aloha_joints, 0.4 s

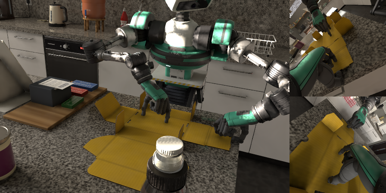R joints 81 28 -74 94 82 -63 -25, 508 38 18, 14 -4 -99, 10 99 -3, 55, tips 16 -1 124, 14 94 125, 6 43 74, -10 40 66, -22 39 60. L joints 65 58 -52 73 117 -86 -83, 521 304 -2, 2 -16 -99, 0 99 -16, 18, tips 16 -24 105, 17 -70 108, 6 -43 74, -10 -40 66, -21 -39 60. Torso joints 228. Base. Camera 1342 289 474, -86 -31 -40, -36 93 5
[1.133, 1.017, -0.908, 1.269, 2.041, -1.493, -1.442, 0.18, 0.016, -0.024, 0.105, 0.017, -0.070, 0.108, 0.006, -0.043, 0.074, -0.010, -0.040, 0.066, -0.021, -0.039, 0.060, 1.414, 0.493, -1.289, 1.644, 1.434, -1.102, -0.445, 0.57, 0.016, -0.001, 0.124, 0.014, 0.094, 0.125, 0.006, 0.043, 0.074, -0.010, 0.040, 0.066, -0.022, 0.039, 0.060, 0.228, 0.000, 0.000, 0.000]

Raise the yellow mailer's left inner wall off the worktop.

[1.147, 1.003, -0.906, 1.273, 2.040, -1.504, -1.421, 0.19, 0.017, -0.024, 0.107, 0.016, -0.070, 0.108, 0.006, -0.044, 0.074, -0.010, -0.040, 0.066, -0.021, -0.039, 0.059, 1.415, 0.486, -1.325, 1.623, 1.433, -1.080, -0.453, 0.58, 0.015, -0.001, 0.124, 0.016, 0.096, 0.125, 0.006, 0.043, 0.074, -0.010, 0.040, 0.067, -0.021, 0.039, 0.060, 0.227, 0.000, 0.000, 0.000]
